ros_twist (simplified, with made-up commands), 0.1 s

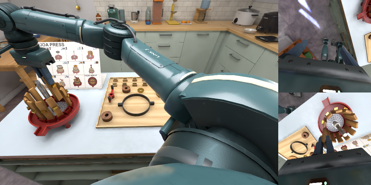R 591 -123 247, 0 -1 -100, 90 44 0, 11. L 413 225 341, 0 0 -100, 0 -100 0, 110. Base. Head -50 41. Camera 84 -64 512, 49 -58 -66, -76 -65 0

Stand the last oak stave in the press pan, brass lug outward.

right_twist: {linear: {x: 0.002, y: 0.002, z: -0.152}, angular: {x: 0.00, y: 0.00, z: 0.00}}
right_gripper: {position: 0.006}
left_twist: {linear: {x: 0.000, y: 0.000, z: 0.000}, angular: {x: 0.00, y: 0.00, z: 0.00}}
left_gripper: {position: 0.110}
cmd_vel: {linear: {x: 0.000, y: 0.000}, angular: {z: 0.00}}
head: {pan: 0.00, tilt: 0.00}
